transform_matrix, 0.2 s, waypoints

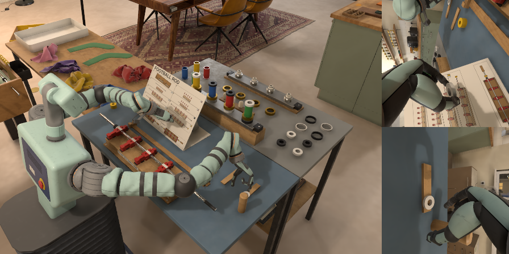R 570 -519 52, -49 -14 -86, 50 -86 -14, 37, tips 12 5 105, 13 74 106, 5 37 62. L 554 -72 159, 56 27 -78, -43 90 0, 15, tips 14 -19 104, 13 -56 105, 5 -38 53. Base. Camera -176 -1000 1089, 53 56 -64, 73 -69 0
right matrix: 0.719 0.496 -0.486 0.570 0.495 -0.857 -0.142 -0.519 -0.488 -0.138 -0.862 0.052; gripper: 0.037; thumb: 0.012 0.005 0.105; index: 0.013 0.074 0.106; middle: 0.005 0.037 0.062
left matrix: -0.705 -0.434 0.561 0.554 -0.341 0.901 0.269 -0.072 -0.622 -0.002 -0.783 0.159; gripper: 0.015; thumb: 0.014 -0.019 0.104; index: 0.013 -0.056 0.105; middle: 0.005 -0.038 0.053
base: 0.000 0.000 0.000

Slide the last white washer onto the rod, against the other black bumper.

right matrix: 0.713 0.462 -0.527 0.584 0.401 -0.886 -0.234 -0.532 -0.575 -0.044 -0.817 0.040; thumb: 0.012 0.006 0.105; index: 0.013 0.074 0.105; middle: 0.005 0.037 0.063
left matrix: -0.705 -0.434 0.561 0.554 -0.341 0.901 0.269 -0.072 -0.622 -0.002 -0.783 0.160; gripper: 0.000; thumb: 0.015 -0.030 0.102; index: 0.015 -0.046 0.102
